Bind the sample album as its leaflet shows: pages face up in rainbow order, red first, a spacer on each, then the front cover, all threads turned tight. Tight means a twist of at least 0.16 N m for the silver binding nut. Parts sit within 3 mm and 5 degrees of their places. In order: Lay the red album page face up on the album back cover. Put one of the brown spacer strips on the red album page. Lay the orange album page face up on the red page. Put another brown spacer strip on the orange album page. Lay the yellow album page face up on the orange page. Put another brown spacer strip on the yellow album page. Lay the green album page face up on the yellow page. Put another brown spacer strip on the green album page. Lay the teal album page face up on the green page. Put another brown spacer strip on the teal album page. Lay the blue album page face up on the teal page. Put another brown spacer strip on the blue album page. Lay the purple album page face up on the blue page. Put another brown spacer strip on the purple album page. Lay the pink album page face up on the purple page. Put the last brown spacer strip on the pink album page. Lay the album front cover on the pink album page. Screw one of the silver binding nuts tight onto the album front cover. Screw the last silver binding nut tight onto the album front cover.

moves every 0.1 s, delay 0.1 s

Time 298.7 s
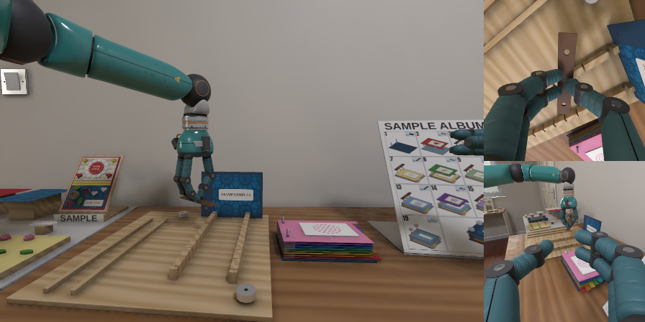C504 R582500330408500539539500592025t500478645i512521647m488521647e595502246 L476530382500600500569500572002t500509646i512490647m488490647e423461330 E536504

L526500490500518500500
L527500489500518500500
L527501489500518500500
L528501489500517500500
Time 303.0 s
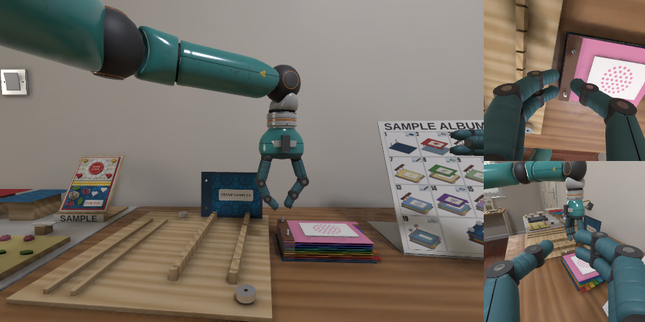C504 R582501330408500539539500592025t500478645i512521647m488521647e595502246 L519528367499600500599501512013t500516646i512486647m488486647e451463335 E536504

L486477509500482500500
L487479509499482500500
L486481510499481500500
L487484509500482500500
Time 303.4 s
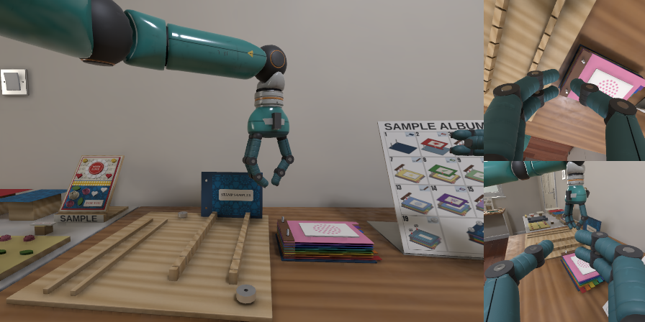C504 R582501330408500539539500592025t500478645i512521647m488521647e595502246 L514519371500600499593501536013t500516646i512486647m488486647e449460334 E536504

L487486509500482500500
L487488509500482500500
L487490510500482501500
L486493510500482501500
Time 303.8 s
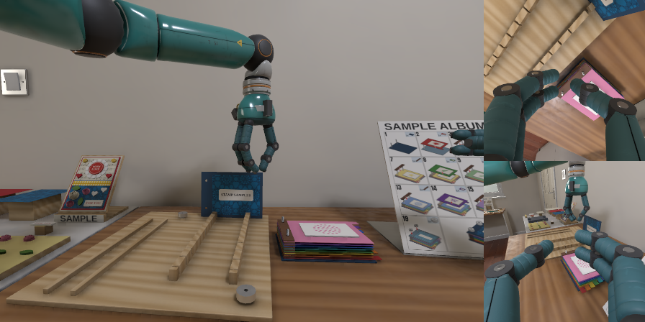C504 R582501330408500539539500592025t500478645i512521647m488521647e595502246 L508512375500600499580500560013t500516646i512486647m488486647e445457334 E536504

R499500500 L487495509500482500500
R493500503 L487497509500482500500
R486500506 L486499510500482500500e494496499
R475500511 L484501511500481500500
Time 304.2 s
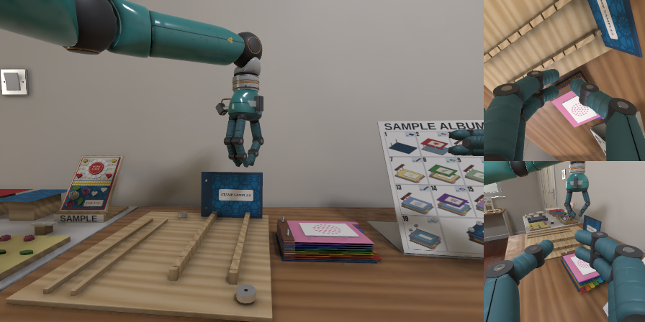C504 R580501331408500539539500592025t500478645i512521647m488521647e593503246 L502510380500600499558501582013t500516646i512486647m488486647e443456333 E536504

R465499515 L483502512500481500500
R460499517 L481503513500482500500
R460500517 L479504514500482500500
R460500517 L478504515500483500500
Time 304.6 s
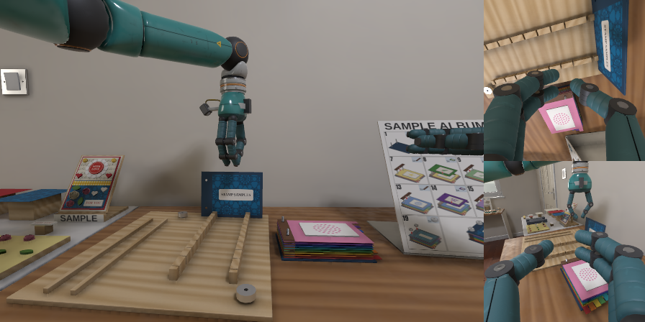C504 R567500337408500539539500592025t500478645i512521647m488521647e588507248 L495510384500600499536500593013t500516646i512486647m488486647e440456333 E536504

R463500516e485504507 L480504515500485500500
R472500512e489502505 L485504511501488500500
R482500507 L490504506501493500500
R491500504 L495502503500497500500
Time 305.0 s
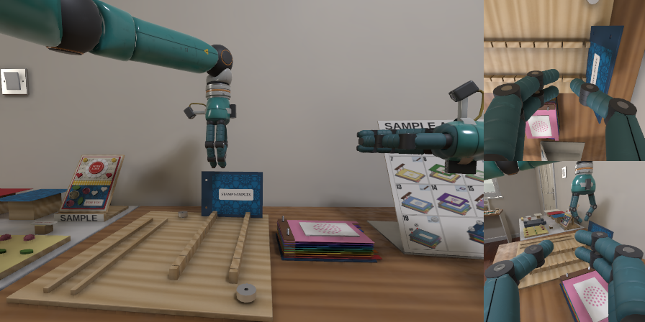C504 R552500343408500539539500592025t500478645i512521647m488521647e581509251 L487512390500600500513500599013t500516646i512486647m488486647e438457333 E536504

R497500501
hold
hold
B501501500
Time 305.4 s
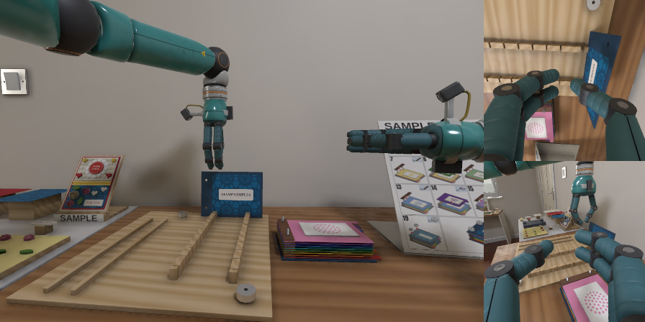C504 R549500344408500539539500592025t500478645i512521647m488521647e580509251 L485513391500600500510500599013t500516646i512486647m488486647e438457333 E536504

B508505500
B518512500
B527518500
B527519499
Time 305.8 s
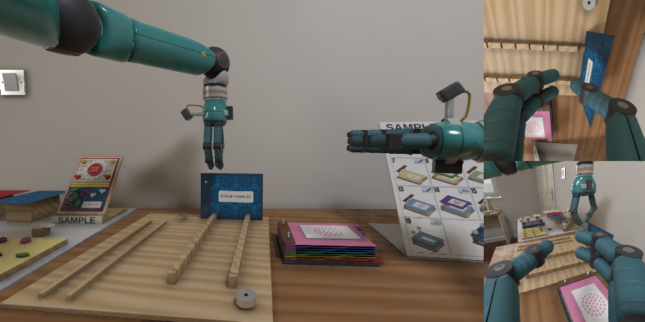C504 R549501349408500539539500592025t500478645i512521647m488521647e579511257 L485513396500600501511499599013t500516646i512486647m488486647e437458340 E536504

R500501502 B518513499
hold
hold
hold
